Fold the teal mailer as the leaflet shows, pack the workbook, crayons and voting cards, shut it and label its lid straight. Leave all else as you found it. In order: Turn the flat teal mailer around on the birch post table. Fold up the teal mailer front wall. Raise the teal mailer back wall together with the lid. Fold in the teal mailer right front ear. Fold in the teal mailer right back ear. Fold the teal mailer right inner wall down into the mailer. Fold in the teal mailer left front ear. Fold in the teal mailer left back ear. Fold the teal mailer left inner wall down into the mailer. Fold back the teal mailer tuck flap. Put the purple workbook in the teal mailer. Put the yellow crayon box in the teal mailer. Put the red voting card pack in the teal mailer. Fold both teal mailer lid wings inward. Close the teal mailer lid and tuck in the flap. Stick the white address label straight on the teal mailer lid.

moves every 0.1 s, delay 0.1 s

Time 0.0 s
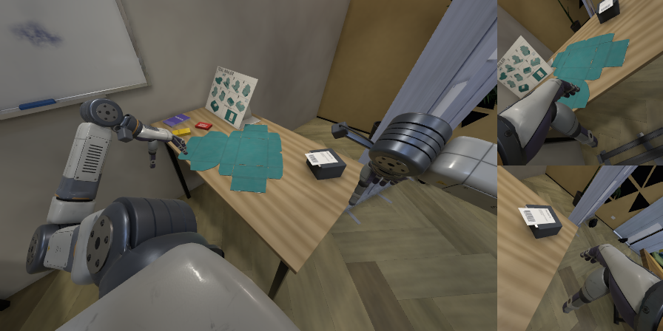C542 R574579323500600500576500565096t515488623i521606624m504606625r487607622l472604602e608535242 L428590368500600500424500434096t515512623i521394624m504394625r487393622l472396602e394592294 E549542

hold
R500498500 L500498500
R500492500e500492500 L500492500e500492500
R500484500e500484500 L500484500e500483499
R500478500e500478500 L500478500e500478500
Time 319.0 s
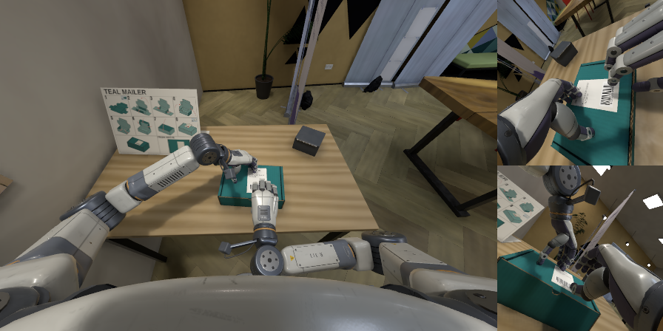C551 R507619323502564577501423564030t515524624i521569625m503570625r488570622l473572609e589616277 L496628347507600498417505444074t516497624i521411625m503406626r487410622l472409608e402598296 E500552

R500491503 Lt499492500m500507501
R501485507499500500500
R504487518498502500500 Lm500508500
R508493529498503500500 Lt499491500m501509500
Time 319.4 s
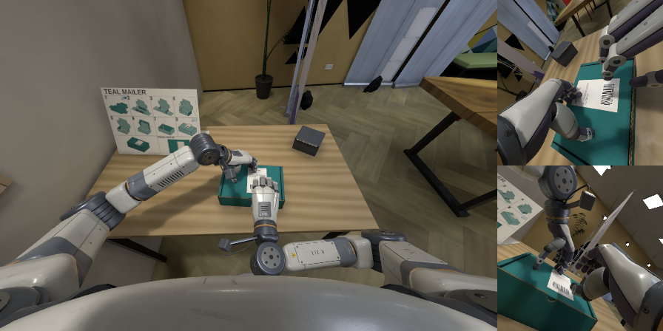C551 R507615325502565576502424565030t515524624i521569625m503570625r488570622l473572609e589615278 L496628347507600498418505444074t516497624i521411625m503406625r487410622l472409608e402598296 E500552

R509498534498503500500e505490513 Lt499491501m501510500
R508502535498502500500e505489513 Lt498490501
R506506534e505491510 Lm500510501
R506509534499501500500e506492508 Lt498489501m500510501
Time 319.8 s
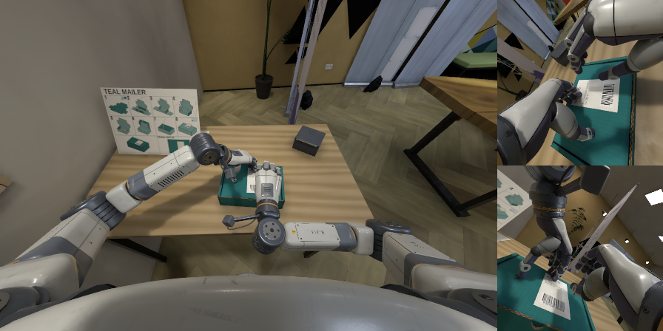C551 R511614339505567574504425567030t515524624i521569625m503570625r488570622l473572609e590612283 L496628347507600498418504443073t516497624i521411625m504408625r487410622l472409608e402598296 E500552

R506510534e505492507 Lm500510501
R505512532e504493506 Lt498489500
R504519528e502496503 Lm500510500
R503522521e501499501
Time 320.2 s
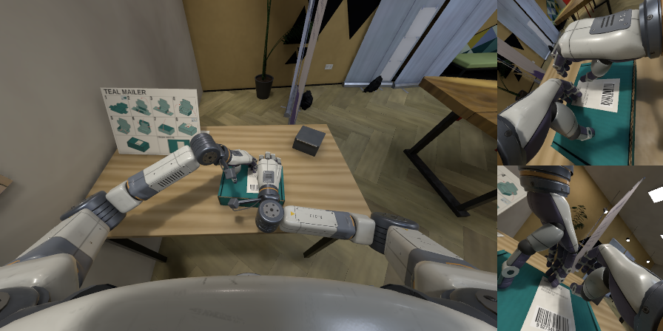C551 R514620353506567574505426567030t515524624i521569625m503570625r488570622l473572609e592608286 L496628347507600498418505444072t516497625i521411625m504410625r487410622l472409608e402598296 E500552

R501518511 Lt498488500
R500511503
R499507499 Lt497488500m500508501
R498505496t500497501
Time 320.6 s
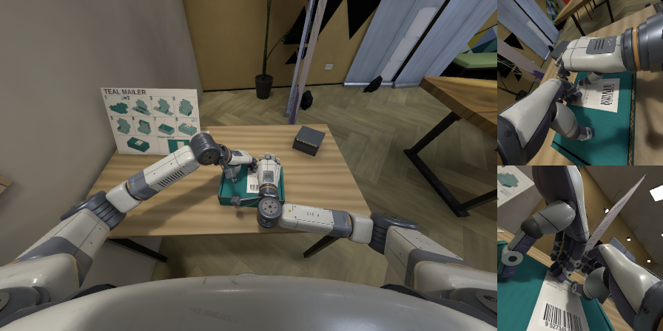C551 R514625355506567574505426567026t515528623i521569625m503570625r488570622l473572609e592608286 L496628347507600498418504444069t515495624i521411625m504412625r487410622l472409608e402598296 E500552

R495504489t500495501
R492503481t500493502 Lm501506501
R490503476t500491502 Lt498493500m501505501
R489503474t500490502e493508493
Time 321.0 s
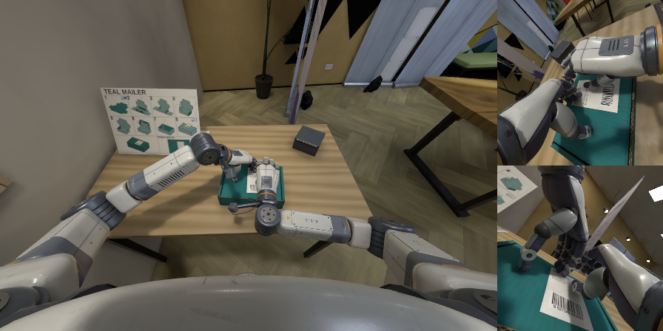C551 R511625348505567574505425567025t515529624i521569625m503570625r488570622l473572609e590611283 L496628347507600498418505443064t515491624i521411625m504413625r487410622l472409608e402598296 E500552

R490504474t500489502e493508493 Lt498496500m500504501
R492504475e494508492 Lt498497500
R494504476t500488502e496508491 Lt498498500m500503501
R496504480t500488501 Lt498499500
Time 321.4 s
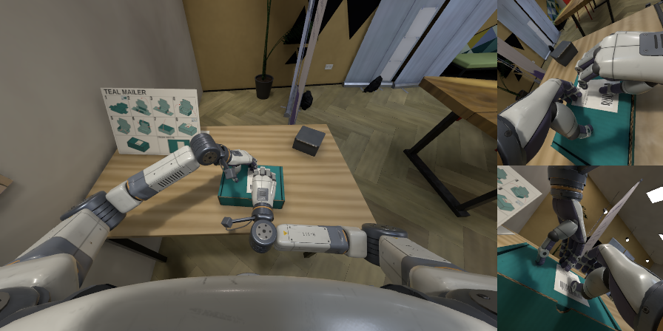C551 R508625337505567574505425566026t515528624i521569625m503570625r488570622l473572609e588614280 L496628347507600498418505443065t515491624i521411625m504413625r487410622l472409608e402598296 E500552

R498503488t500487501 Lt498500501m500502501
R499499495t500486501
R499493498 Lt498501501m500501501
R499489499t499488501 Lt498502500
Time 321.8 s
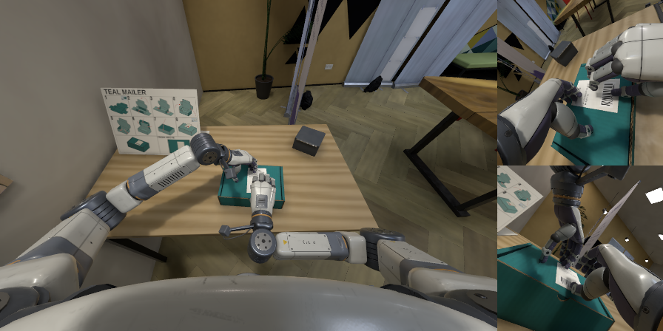C551 R507624333505567574505426567034t515520625i521569625m503570625r488570622l473572609e587616279 L496628347507600497418504443064t515491625i521411625m504413625r487410622l472409608e402598296 E500552

R500492500t499493500 Lt498503500m500500501
Rt500505500 Lt499504499
Rt500509499 Lt499505499m500499500
Rt500509499 Lt499506499
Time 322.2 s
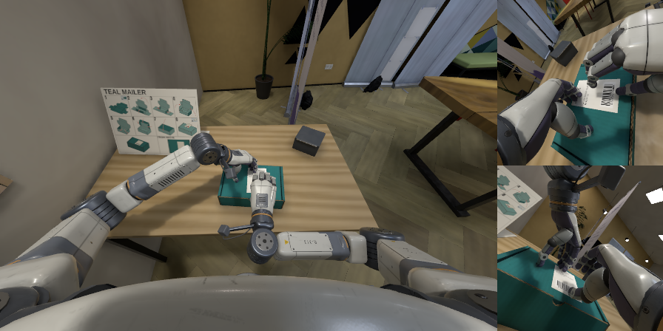C551 R507621333505567574505426567036t515519625i521569625m503570625r488570622l473572609e587615279 L496628347507600497418504443065t515492624i521411625m504413625r487410622l472409608e402598296 E500552

Lm500498501
Lt499507500m500497501
R499501501t500501500
Lt499508500m500496502
Lt499509500
Lt499510500m500495502
R499501502 Lt499510500
R499500502 Lt499511499m500494501
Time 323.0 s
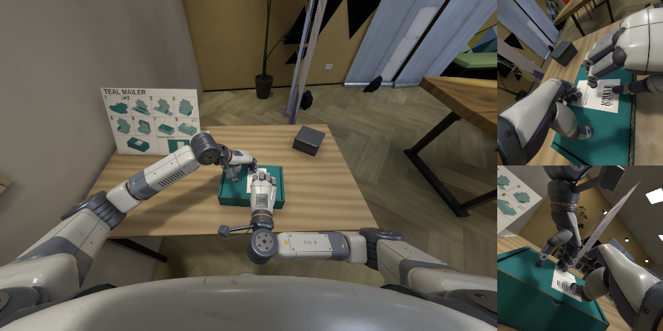C551 R507621332506567574505426567031t515524624i521569625m503570625r488570622l473572609e587616279 L496628347507600497418504444065t515492624i521411625m504414625r487410622l472409608e402598296 E500552

R500491502 L495506499t499512499m500493501
R501479502e500496508 L492495499
R514475502498497501500e517488507 L483484497498496499500t500502500m500494501
R532478502496494502500e542477499 L471477492497491498500t501495501m499500500
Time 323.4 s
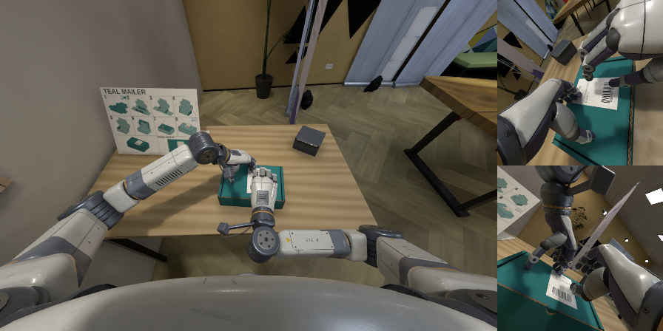C552 R508615332505567574505426567031t515524624i521569625m503570625r488570622l473572609e587615279 L494626346507600496418503443079t514503624i521411625m504407626r487410622l472409608e401597295 E500552

R547485501495493503500e562465488 L462480486497487497500t501493500m500503499
R552491501494492504500e570454480 L458485484497485497500t501495500m500504499
R545496507494493504500e561453479 L456489484496484497500
R534498513495494503500e544458483 L455490485496484496500
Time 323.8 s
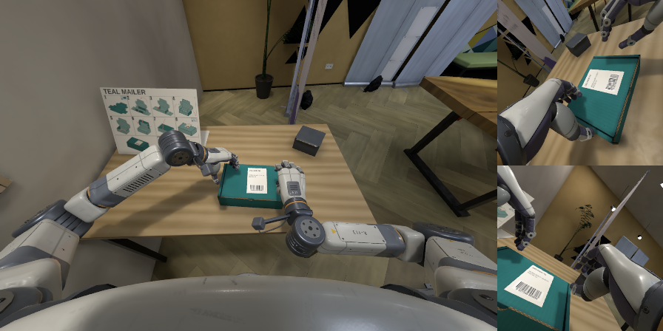C552 R527610333494573568500432573031t515524624i521569625m503570625r488570622l473572609e610601276 L477618341512599494431504428071t515496624i521411625m504410625r487410622l472409608e388593287 E500552

R528498515496495502500e533462485 L454491485496484496500
R527499512497496502500e528464484 L456491485496485497500
R535498506496495502500 L456490484496485497500
R546498501494493503500 L457490484496485497500
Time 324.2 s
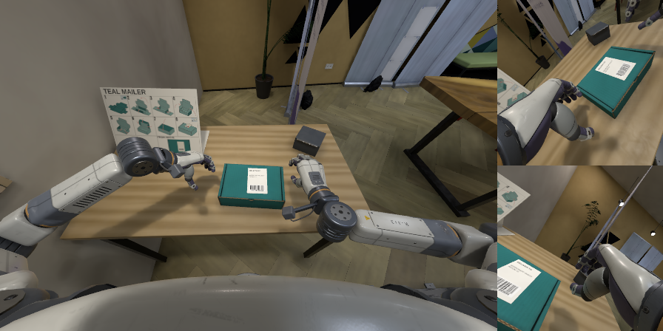C552 R542609338485577562496437578031t515524624i521569625m503570625r488570622l473572609e630579265 L456613333520598492453502412071t515496624i521411625m504410625r487410622l472409608e369581266 E500552

R545497496494493503500 L463491486497487497500
R535497491495494503500 L472493490497490498500
R520499493 L483496495498494499500
R508501498
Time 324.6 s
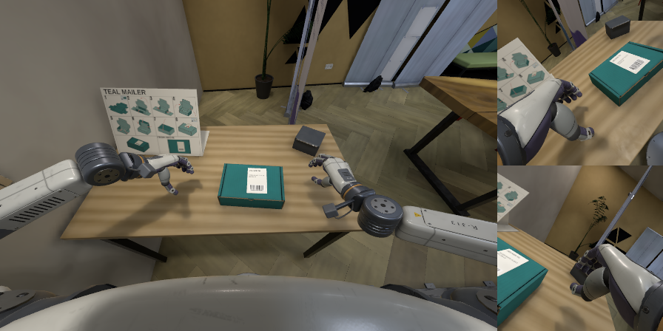C552 R556608335477581555492442581031t515524624i521569625m503570625r488570622l473572609e639559251 L444610329524597492467500406071t515496624i521411625m504410625r487410622l472409608e361566255 E500552

hold
hold
hold
R499500499500499500500
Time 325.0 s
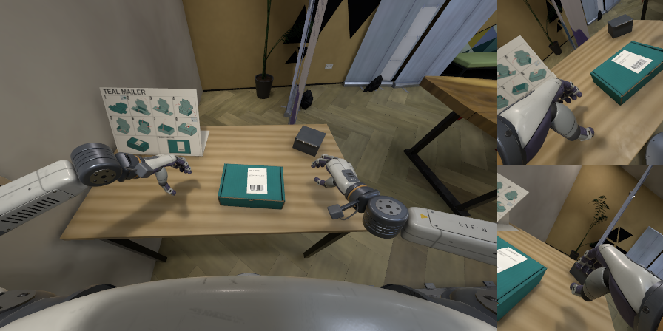C552 R557608335477581555492443581031t515524624i521569625m503570625r488570622l473572609e639558250 L443610328525597492467500406071t515496624i521411625m504410625r487410622l472409608e361566254 E500552

R499500500
hold
hold
hold
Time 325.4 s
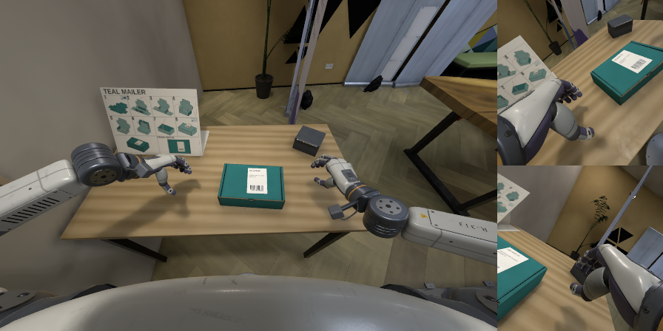C552 R557608335477581554491443581031t515524624i521569625m503570625r488570622l473572609e639558250 L443610329524597492467500406071t515496624i521411625m504410625r487410622l472409608e361566254 E500552

hold
hold
hold
hold
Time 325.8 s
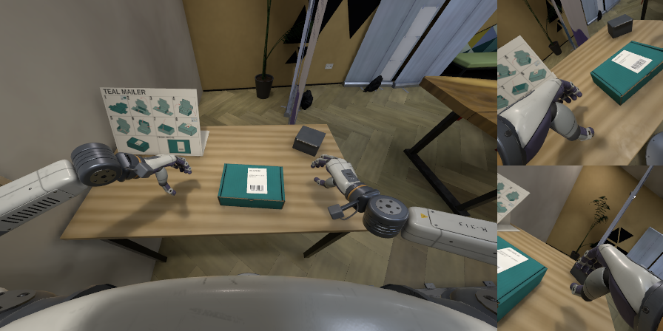C552 R557608335477581554491443581031t515524624i521569625m503570625r488570622l473572609e639558250 L443610329524597492467500406071t515496624i521411625m504410625r487410622l472409608e361566254 E500552

hold
hold
hold
hold
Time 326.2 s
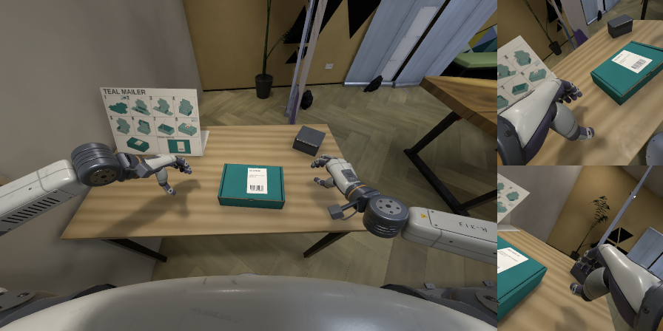C552 R557608335477581554491443581031t515524624i521569625m503570625r488570622l473572609e639558250 L443610329524597492467500406071t515496624i521411625m504410625r487410622l472409608e361566254 E500552

done
